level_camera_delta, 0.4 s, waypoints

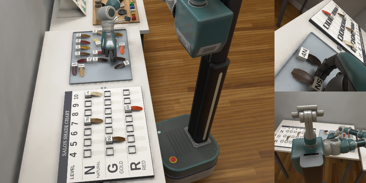R -128 1043 1229, 0 100 0, 10 0 -100, 26, tips 15 25 125, 24 67 126, 6 67 125, -10 40 66, -22 39 59. Base. Camera 1070, 0 73 69, 100 0 0

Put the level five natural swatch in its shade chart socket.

R499479497500500500482t501515496i499493498m500493497r500500496l501501497 B500500500
